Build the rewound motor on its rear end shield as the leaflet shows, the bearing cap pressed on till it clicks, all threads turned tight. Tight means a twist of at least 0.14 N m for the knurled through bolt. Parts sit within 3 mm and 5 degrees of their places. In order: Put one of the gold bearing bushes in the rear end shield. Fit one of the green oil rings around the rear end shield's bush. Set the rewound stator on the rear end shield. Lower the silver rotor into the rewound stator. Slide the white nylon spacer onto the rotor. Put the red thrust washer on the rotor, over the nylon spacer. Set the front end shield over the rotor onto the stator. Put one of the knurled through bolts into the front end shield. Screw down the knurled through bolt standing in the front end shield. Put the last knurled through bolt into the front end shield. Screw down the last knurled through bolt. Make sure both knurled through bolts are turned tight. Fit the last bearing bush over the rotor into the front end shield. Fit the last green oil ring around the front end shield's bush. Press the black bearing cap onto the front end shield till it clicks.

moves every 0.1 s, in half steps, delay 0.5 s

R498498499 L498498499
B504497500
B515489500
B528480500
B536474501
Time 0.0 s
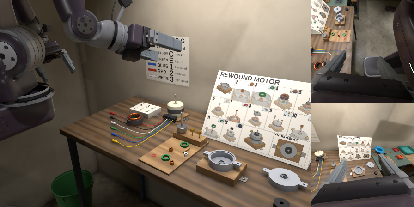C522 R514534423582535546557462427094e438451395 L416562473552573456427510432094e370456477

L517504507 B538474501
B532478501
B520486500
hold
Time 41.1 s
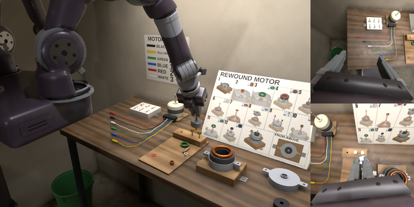C522 R542603472524586546588500453011e498493429 L411574537538587532565500424094e381461491

R521516457498512499500
R509512481498506499500
hold
hold
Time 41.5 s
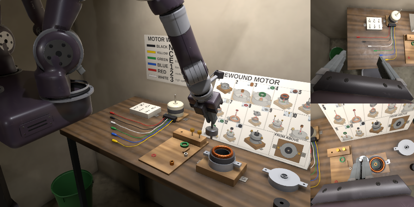C522 R554601448534586539575500434007e502491415 L411574537538587532565500424094e381461491

hold
hold
hold
hold
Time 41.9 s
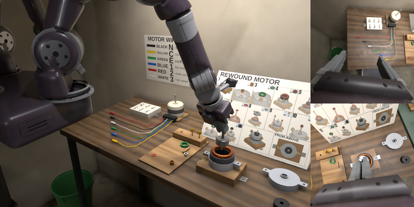C522 R558604440537586535570499428007e503494413 L411574537538587533565500424094e381461491

R500498500
R501502498
R500506497
R497506497
R496508499
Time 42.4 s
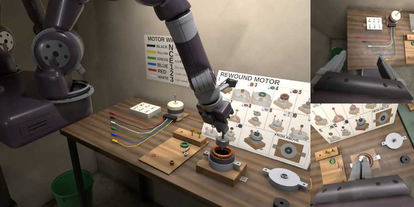C522 R558604440537586535570499428008e503494413 L411574537538587533565500424094e381461491

R497508500
R497508500
R497508497
R498506499
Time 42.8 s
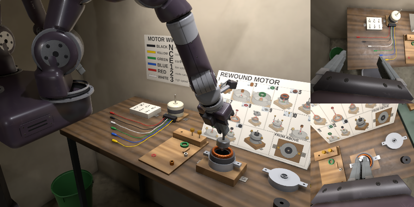C522 R559606440537586535569499428008e504496413 L411574537538587533565500424094e381461491

R498506499
R496508499
R496508499
R497508500
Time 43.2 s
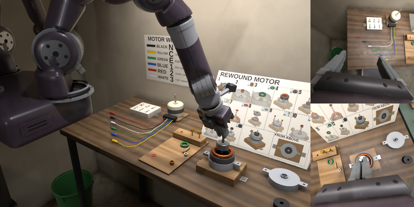C522 R559608440537586535570499428008e504498413 L411574537538587533565500424094e381461491

R498508499
R497508497
R497506497
R496506499
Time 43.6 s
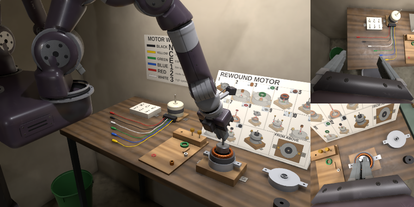C522 R559611440537586535570499428008e504500413 L411574537538587533565500424094e381461491

R498506499
R498508499
R497508500
R497508500
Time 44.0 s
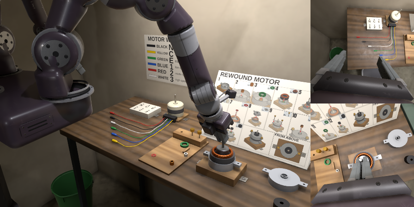C522 R559613440537586535570499428008e505503413 L411574537538587533565500424094e381461491

R497508497
R497506497
R498504499
hold
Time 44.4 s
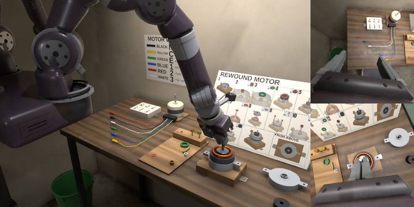C522 R559616440537586535570499428008e505505413 L411574537538587533565500424094e381461491

R498496499
R498496499500500500500
hold
hold
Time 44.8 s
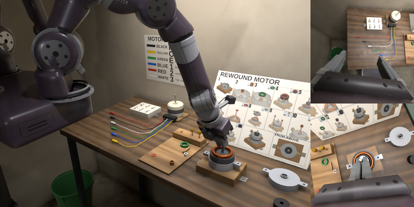C522 R559618440537586535570499428008e505507413 L411574537538587533565500424094e381461491

hold
hold
R497498500500500500512
hold
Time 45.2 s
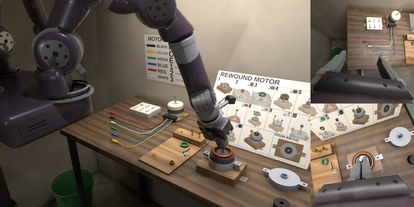C522 R559618440537586535570499428008e505507413 L411574538538587533565500424094e381461491

hold
hold
R498496499
R498476499
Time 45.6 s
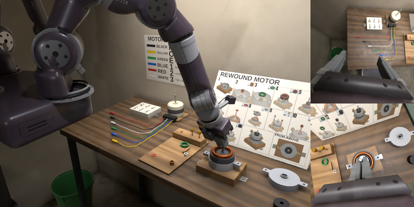C522 R559618440537586535570499428008e505507413 L411574537538587533565500424094e381461491

R497448500500500500512
R493420502500498500500
R489404504
R481408510499496502500
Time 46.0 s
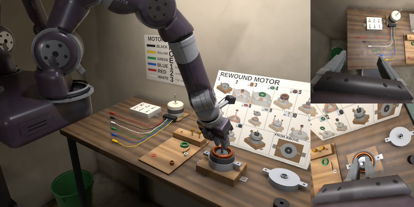C522 R559617440537586535570499428020e505507413 L411574538538587533565500424094e381461491

R476422516499494502500
R467452522497490503500
R459482525499488504500
R451518532498486506500
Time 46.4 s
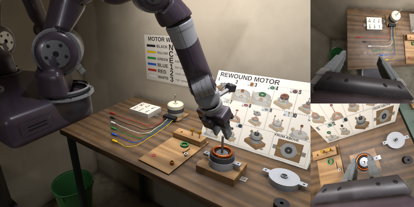C522 R558605441537586535570499429032e504498413 L411574537538587533565500424094e381461491

R444548533496484505500
R443570535496484505500
R444580533497484503500
R448588529497486503500
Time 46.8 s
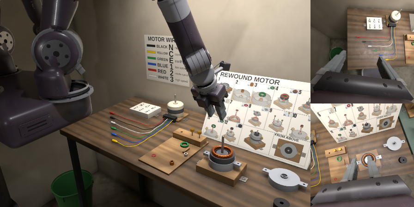C522 R551592445534587536574499433032e498482415 L411574538538587533565500424094e381461491

R451590526497486503500
R455592524499488502500
R459590523499490502500
R469578518499492502500
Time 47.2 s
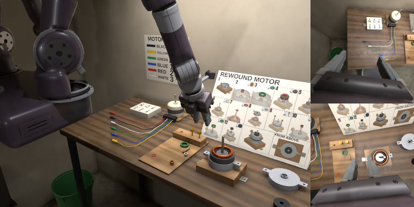C522 R540606453527589537582499442032e496492420 L411574538538587533565500424094e381461491

R477560511498494499500
R488534505500496500500
R496510499
hold
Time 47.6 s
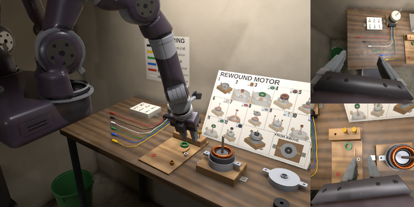C522 R531626459521590537586500450032e495510425 L411574538538587533565500424094e381461491

hold
R503508503500500500488
R506518505
R505520507
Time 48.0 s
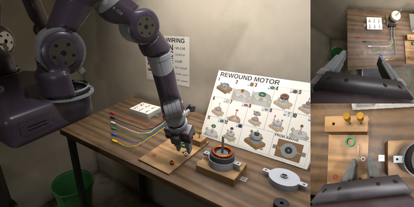C522 R528634461520591537588500453032e494518427 L411574538538587533565500424094e381461491

R505518507
R502512504
R500504503
hold
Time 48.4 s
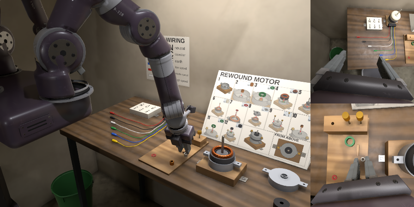C522 R529637462520591537588500453020e495520428 L411574538538587533565500424094e381461491

R500500500
R498500499501500498488
hold
hold
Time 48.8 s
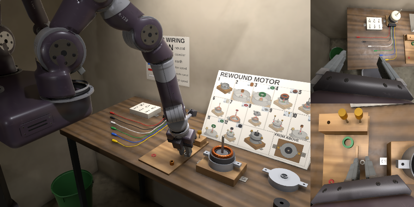C522 R530640463519591537588500453020e496523429 L411574538538587533565500424094e381461491

hold
hold
hold
R503474497500502500500
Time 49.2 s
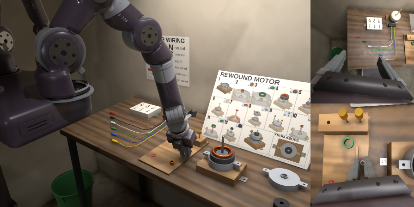C522 R530640463520590538588500453013e495523428 L411574538538587533565500424094e381461491

R508448491
R520428477500508500500
R534420464500512500500
R548418454500516500500
R556424448499518502500
R560428444499520502500
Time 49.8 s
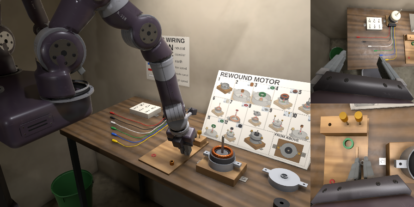C522 R530636463521590538588500452013e495522428 L411574538538587532565500424094e381461491

R561432442500520500500
R561440442500520500500
R556452445500520500500
R541474456498514499500
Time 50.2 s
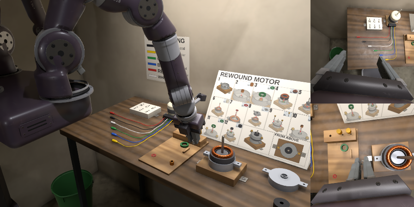C522 R538620455524590536583500444013e497507423 L410574537538587532565500424094e381461491

R527492473498508499500
R512500486
R501498496500502500500
hold
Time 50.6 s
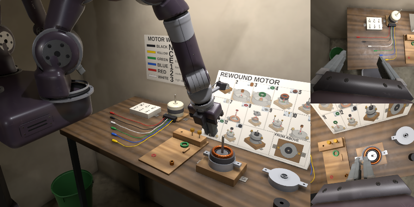C522 R552606441529590532573501431013e505492415 L411574537538587533565500424094e381461491

hold
R498498499
hold
R500500500
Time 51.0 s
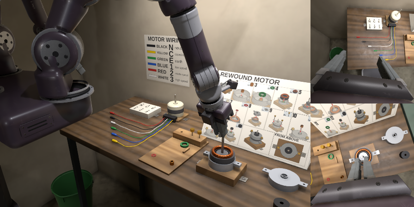C522 R556605437530590530570500429013e507492413 L411574537538587533565500424094e381461491

R503500505
R505500507
R508498507
R508498507
R508500507
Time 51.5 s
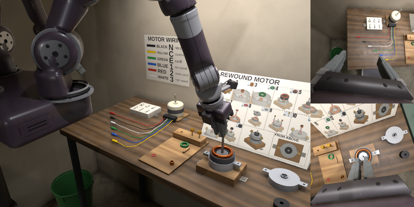C522 R556605437530590530570500429013e507492414 L411574537538587533565500424094e381461491

R506500505
R505500504
R503504503
R499508502
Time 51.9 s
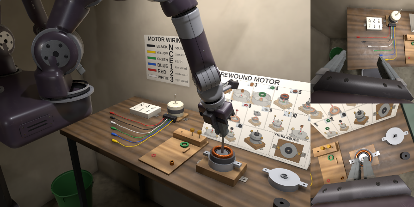C522 R557606439530590530570500429013e508492414 L411574538538587533565500424094e381461491

R498498499
hold
hold
R497498500500500500504
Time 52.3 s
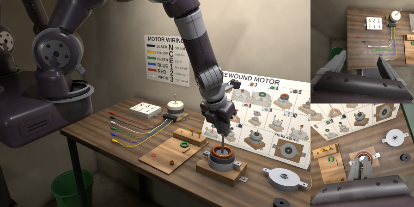C522 R559606440530590530570500429013e510493416 L411574537538587533565500424094e381461491

hold
hold
hold
R497500497
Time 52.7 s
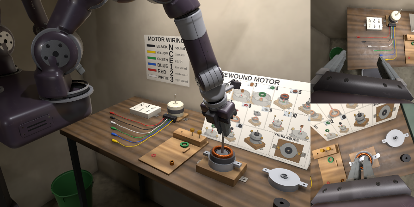C522 R559606440530590530570500429013e510493416 L411574538538587533565500424094e381461491

hold
R498500499
hold
hold
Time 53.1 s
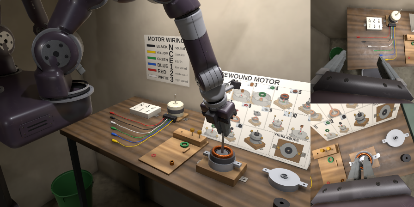C522 R559606441530590530570500429013e509493416 L411574537538587533565500424094e381461491

R497498500
hold
R498498499
R500500497
R498504499
R498504499
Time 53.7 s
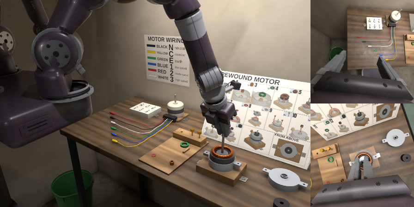C522 R559607441530590530570500429013e509494416 L411574538538587533565500424094e381461491

hold
hold
R497498500
hold
